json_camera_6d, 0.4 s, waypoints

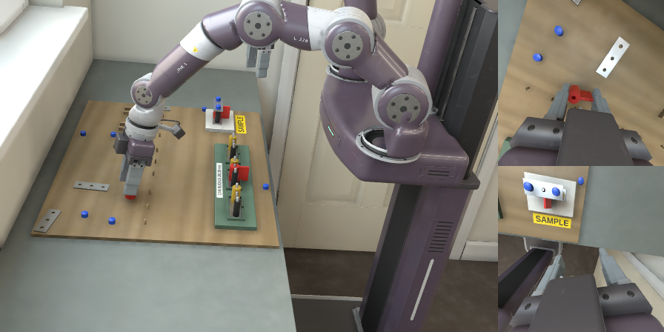R 21 -280 1652, -11 85 51, -38 -51 77, 68. L -265 37 1268, -29 85 44, -34 -52 78, 44. Base. Camera 759, 11 -85 -52
{"right": {"position": [0.021, -0.280, 1.652], "rotation": [-0.919, 0.111, -0.377, -0.379, -0.508, 0.774], "gripper": 0.068}, "left": {"position": [-0.265, 0.037, 1.268], "rotation": [-0.893, -0.082, -0.442, -0.339, -0.523, 0.782], "gripper": 0.044}, "base": [0.000, 0.000, 0.000]}

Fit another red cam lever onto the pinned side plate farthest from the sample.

{"right": {"position": [0.021, -0.280, 1.652], "rotation": [-0.919, 0.111, -0.377, -0.379, -0.508, 0.774], "gripper": 0.068}, "left": {"position": [-0.240, -0.017, 1.232], "rotation": [-0.937, -0.164, -0.308, -0.177, -0.539, 0.824], "gripper": 0.034}, "base": [0.000, 0.000, 0.000]}
